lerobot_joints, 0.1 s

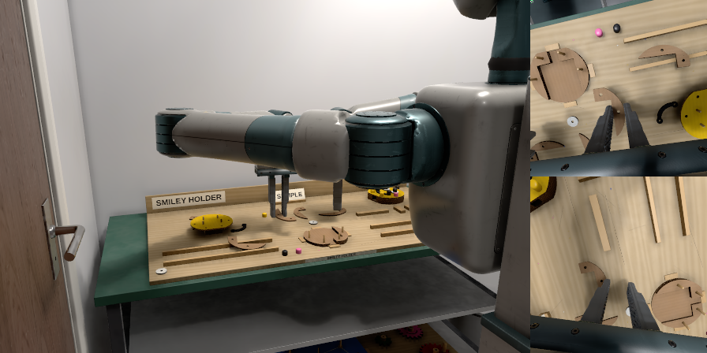R joints 92 14 -99 90 92 -82 12, 611 3 882, -1 0 -100, -89 45 1, 34. L joints 89 41 -94 106 87 -86 57, 593 204 889, 1 1 -100, 14 99 1, 22. Torso joints 668. Base. Camera -504 631 1334, 91 -32 -28, -34 -94 -1
{"right_j1.pos": 91.7, "right_j2.pos": 14.1, "right_j3.pos": -98.7, "right_j4.pos": 89.9, "right_j5.pos": 91.9, "right_j6.pos": -81.7, "right_j7.pos": 12.5, "right_grip.pos": 26, "left_j1.pos": 88.9, "left_j2.pos": 40.6, "left_j3.pos": -93.7, "left_j4.pos": 105.9, "left_j5.pos": 87.2, "left_j6.pos": -86.1, "left_j7.pos": 57.2, "left_grip.pos": 17, "t1.pos": 668.1, "forward.pos": 0.0, "left.pos": 0.0, "turn_left.pos": 0.0}

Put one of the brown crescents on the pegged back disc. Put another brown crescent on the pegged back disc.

{"right_j1.pos": 90.0, "right_j2.pos": 13.9, "right_j3.pos": -99.3, "right_j4.pos": 83.7, "right_j5.pos": 90.9, "right_j6.pos": -80.6, "right_j7.pos": -11.8, "right_grip.pos": 26, "left_j1.pos": 89.6, "left_j2.pos": 39.9, "left_j3.pos": -94.4, "left_j4.pos": 117.7, "left_j5.pos": 87.4, "left_j6.pos": -86.2, "left_j7.pos": 72.2, "left_grip.pos": 12, "t1.pos": 669.2, "forward.pos": 0.0, "left.pos": -0.1, "turn_left.pos": 0.0}
